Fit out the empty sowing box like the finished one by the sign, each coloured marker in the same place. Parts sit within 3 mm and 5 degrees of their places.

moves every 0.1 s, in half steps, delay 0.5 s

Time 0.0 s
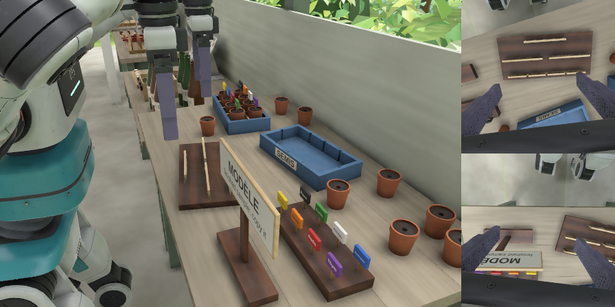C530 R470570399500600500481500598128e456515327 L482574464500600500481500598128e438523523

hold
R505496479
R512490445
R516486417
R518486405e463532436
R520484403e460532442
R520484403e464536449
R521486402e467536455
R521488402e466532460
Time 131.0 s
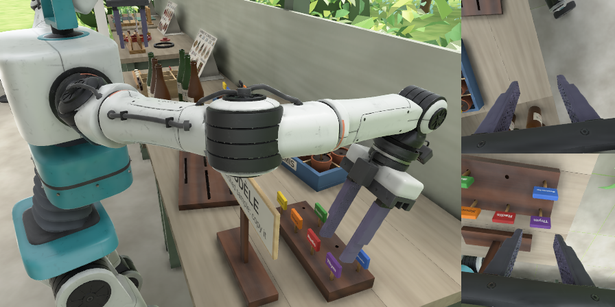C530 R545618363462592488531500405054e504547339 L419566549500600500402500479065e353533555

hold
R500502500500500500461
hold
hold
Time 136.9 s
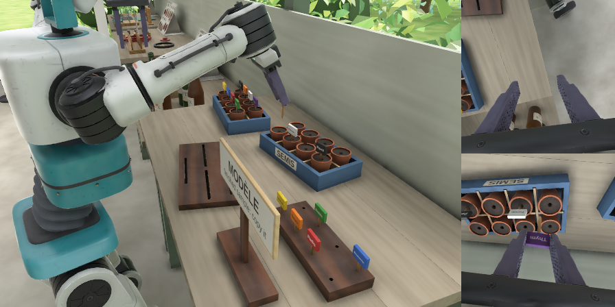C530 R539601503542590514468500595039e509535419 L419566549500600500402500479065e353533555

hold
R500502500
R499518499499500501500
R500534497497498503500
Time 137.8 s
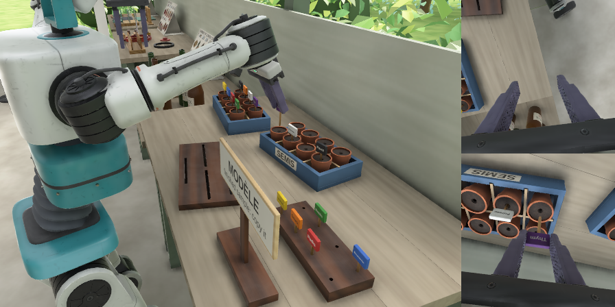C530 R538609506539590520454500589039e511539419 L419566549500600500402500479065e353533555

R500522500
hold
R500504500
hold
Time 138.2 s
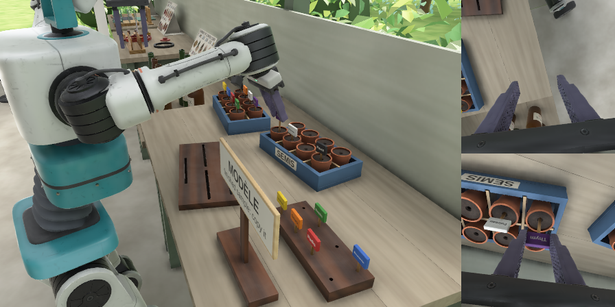C530 R538616506538590519454501589039e511542419 L419566549500600500402500479065e353533555

hold
R500504500499500501511
hold
R500504500500500500500
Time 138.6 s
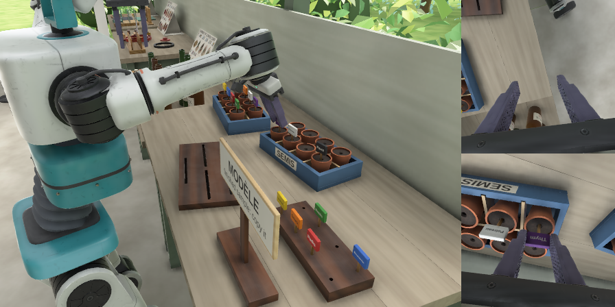C530 R538619506539590520454501589039e511543420 L419566549500600500402500479065e353533555

hold
hold
hold
R500482500
R500452500
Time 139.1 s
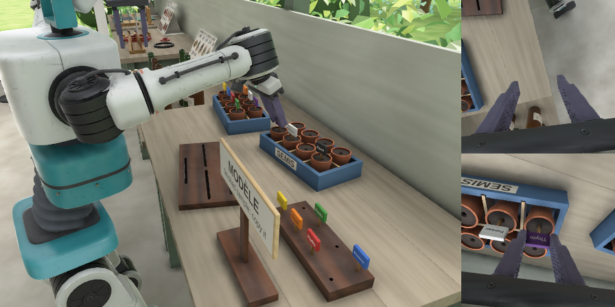C530 R538620506538590519454501589050e511544420 L419566549500600500402500479065e353533555

R499442484501508501478
R500456456501522501500
R500474435504532502500
R500490424504536502500
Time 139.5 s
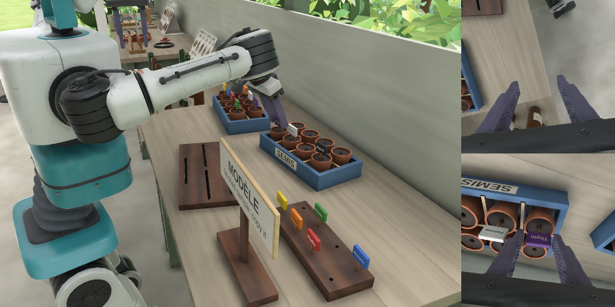C530 R539618506538590519454501589050e511543420 L420566549500600500402500479065e353533555

R499500419503536503500
R499504419503536503500
R499504419504536504500
R498504418504536504500
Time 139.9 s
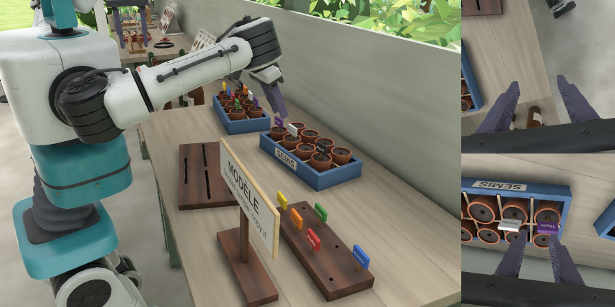C530 R538608498540590516467498594028e512537413 L419566549500600500402500479065e353533555

R498504418501536504500
R498506418501534504500
R498506418503534506500
R498504418503536506500
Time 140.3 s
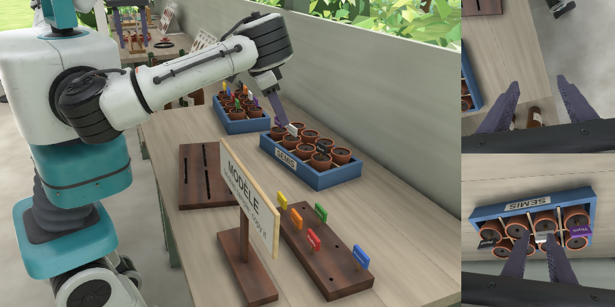C530 R538609480542591507495494600028e515535401 L419566549500600500402500479065e353533555

R496504419503536506500
R495504421503536506500e497500446
R496504419503536506500e494500446
R496504419501536507500e493504442
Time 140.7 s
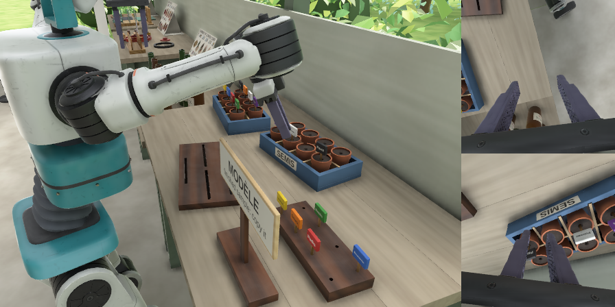C530 R538610461539592499522492597028e517534388 L419566549500600500402500479065e353533555

R496506419501536507500
R495504421501534507500
R495504421501534507500
R495504421501536507500
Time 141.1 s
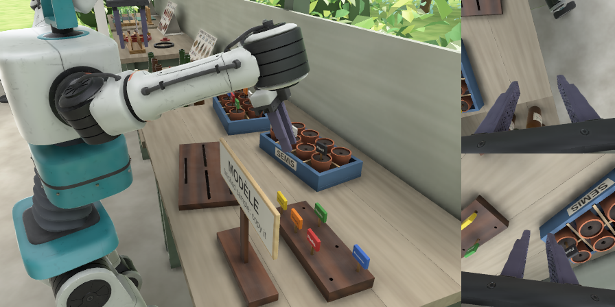C530 R537610443534594491548490587028e516535375 L419566549500600500402500479065e353533555

R495504421502536509500
R495504421502534509500
R495506421501534507500
R493508422501534507500
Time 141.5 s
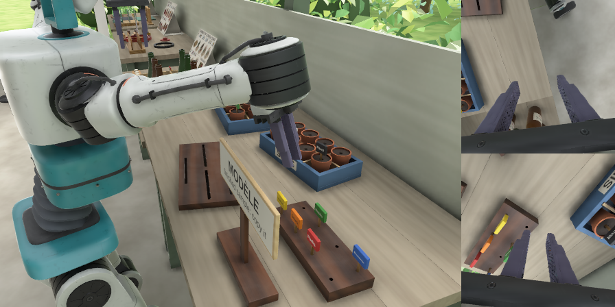C530 R536611425526595485570492571028e514538361 L419566549500600500402500479065e353533555

R493514433501532507500
R495520453501526507500
R497518473500516506500
R499510490
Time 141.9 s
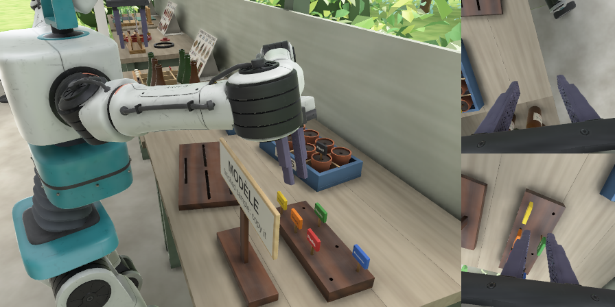C530 R535612407515597482587496549028e508543347 L419566549500600500402500479065e353533555

hold
hold
R501524501
R501546501500498500500e503502503
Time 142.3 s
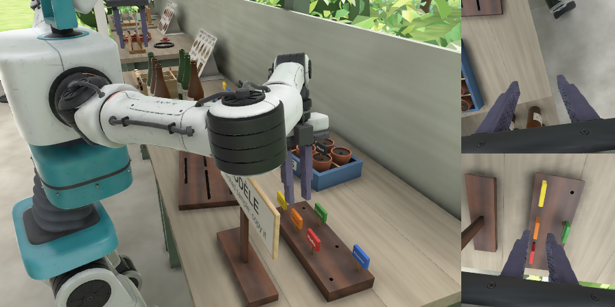C530 R534616396507598481595500531028e504547339 L419566549500600500402500479065e353533555

R501550501
R501540501500498500472
R500526500
R500510500
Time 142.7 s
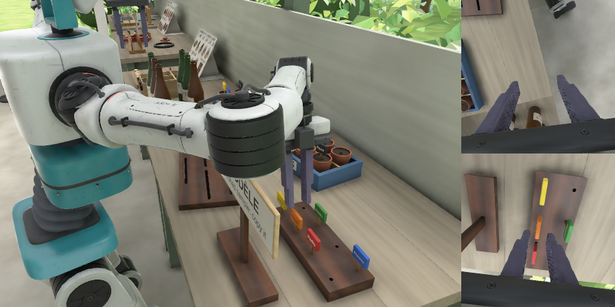C530 R534618396506598480595500531028e504548339 L419566549500600500402500479065e353533555

R500504500
hold
hold
hold
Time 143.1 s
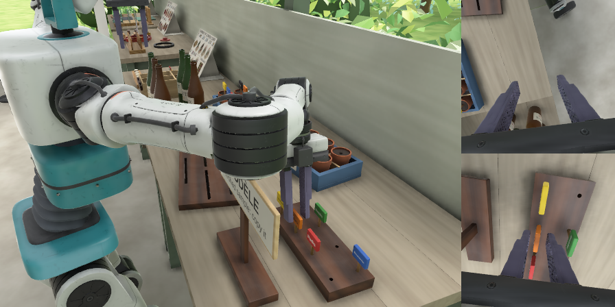C530 R534627396506598480595500532028e505549340 L419566549500600500402500479065e353533555

hold
R500468500
R500436506
R507436534499498499500
R517452566497496500500
R523466584497496500500
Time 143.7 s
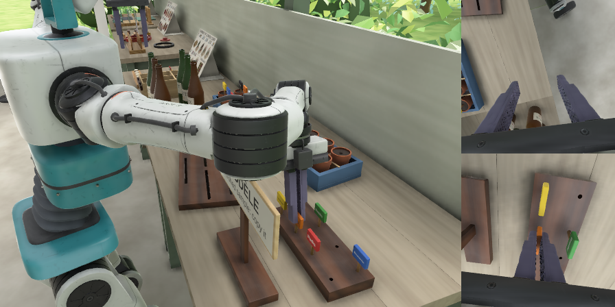C530 R534628396507598480595500532007e505549340 L419566549500600500402500479065e353533555

R524478594499494499500e536462589
R524484597
R526486596501496499500
R526488596501494499500
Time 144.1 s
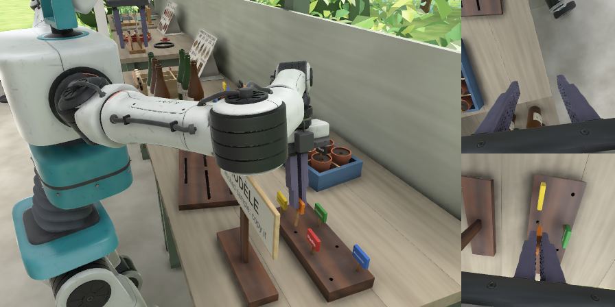C530 R535616402507598480594500533007e508544346 L419566548500600500402500479065e353533555

R526486596499494499500
R527486597499494499500
R526486599500494497500
R526486596500494497500
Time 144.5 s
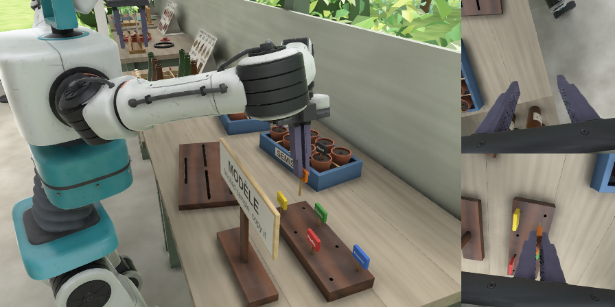C530 R541611422508597479593500536007e516538368 L419566549500600500402500479065e353533555

R527486595500494497500
R527488595500494497500
R526490593500494497500
R521502573500496497500
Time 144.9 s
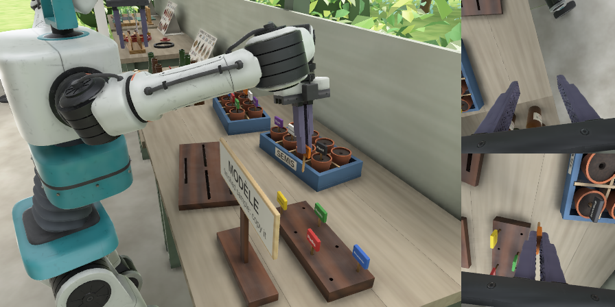C530 R546608444509597478592501540007e517536391 L419566549500600500402500479065e353533555

R516514550
R510512523500498497500
hold
hold
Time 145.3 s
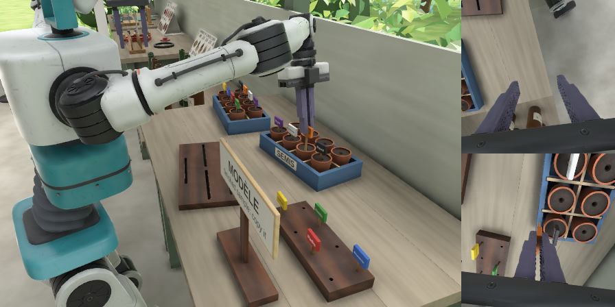C530 R552605466510597478590501544007e512540416 L420566549500600500402500479065e353533555

hold
hold
R501516501
R500530503501500501500
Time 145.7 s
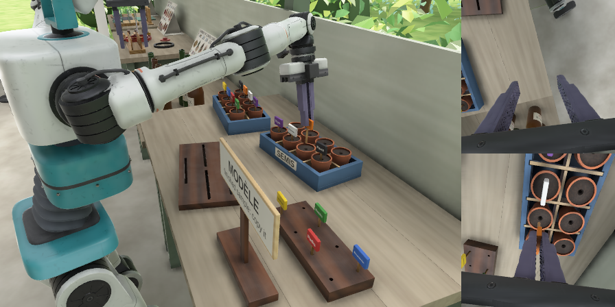C530 R554607475511597478589500546007e507543426 L420566549500600500402500479065e353533555

R499532501
R500528500
R501528499
R500530500
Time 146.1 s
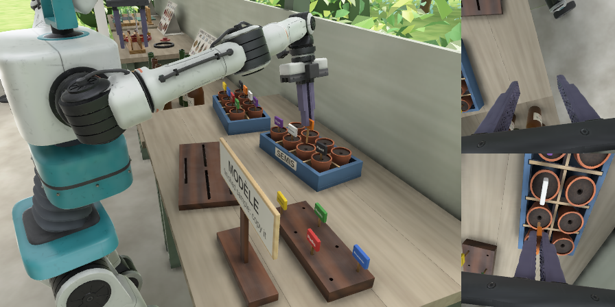C530 R554607475511597478589500546007e508544426 L419566549500600500402500479065e353533555

R500526500
R500520500
hold
hold
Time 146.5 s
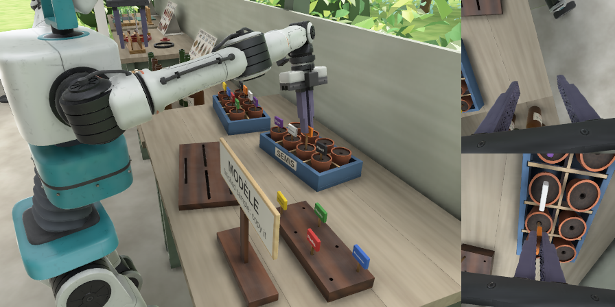C530 R554614475511597478589500546007e508547425 L419566549500600500402500479065e353533555

hold
R500500500500500500515
hold
hold
